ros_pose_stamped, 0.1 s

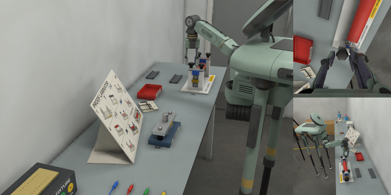R 698 -370 188, 0 0 -100, -79 -61 0, 41. Base. Camera -208 1134 735, 59 -70 -41, -77 -64 -3
pose: {position: {x: 0.6975, y: -0.3703, z: 0.1882}, orientation: {x: -0.897, y: 0.442, z: 0.000, w: 0.003}}
gripper: {position: 0.0412}
base: {forward: 0.0000, left: 0.0000, turn_left: 0.000}

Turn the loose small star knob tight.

pose: {position: {x: 0.6975, y: -0.3703, z: 0.1872}, orientation: {x: -0.972, y: 0.233, z: 0.000, w: 0.003}}
gripper: {position: 0.0243}
base: {forward: 0.0000, left: -0.0001, turn_left: 0.000}
